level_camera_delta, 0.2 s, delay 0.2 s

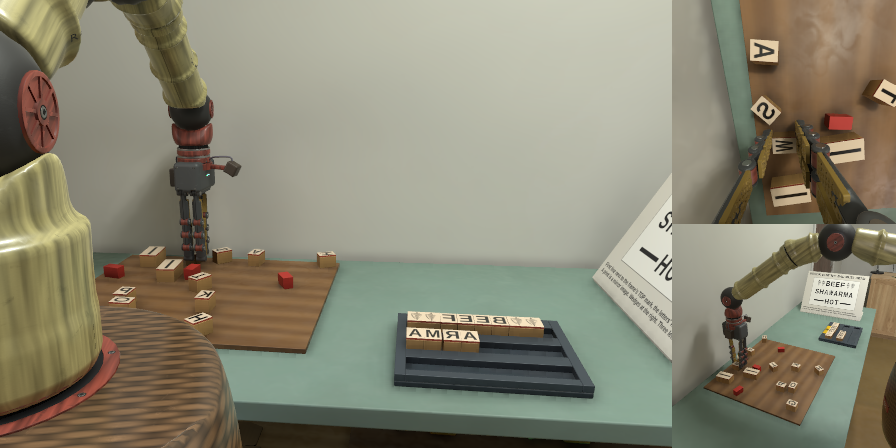R -277 344 1161, 0 100 0, -16 0 -99, 33. Base. Camera 386, 0 25 97, 100 0 0

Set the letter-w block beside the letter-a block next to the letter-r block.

R500488500500500500491 B500500500
